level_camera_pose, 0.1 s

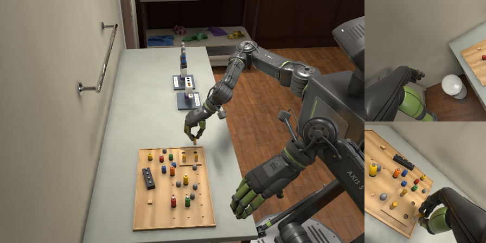R 43 862 1016, -1 100 1, -100 -1 -9, 5, tips 15 36 124, 24 57 126, 6 54 125, -10 41 57, -21 40 52. L 172 614 489, 0 100 0, 96 0 28, 96, tips 15 12 123, 21 -106 124, 4 -106 125, -13 -107 122, -28 -104 102. Base. Camera 949, -1 61 79, 100 1 0
R511715504499600501400499491005t500500500i500500500m500500500r500500500l500500500 L543653372500600500596500528096t500500500i500500500m500500500r500500500l500500500 B500500500

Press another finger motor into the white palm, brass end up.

R510708515499600501400499491000t501510497i498492497m500498498r499501499l500501499
